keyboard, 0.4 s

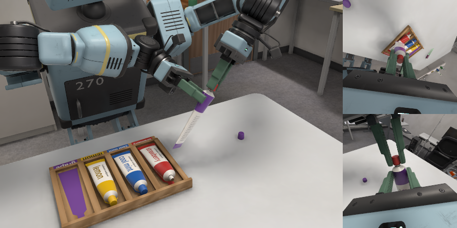R 60 374 694, 71 38 -59, -40 -48 -78, 36. L 86 342 701, -52 82 -24, -38 -48 -79, 17. Base. Camera 553, -2 51 86, 100 5 0

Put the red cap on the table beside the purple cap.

R> x6 L> d1 r2 w1 i24 q38 j11 x7
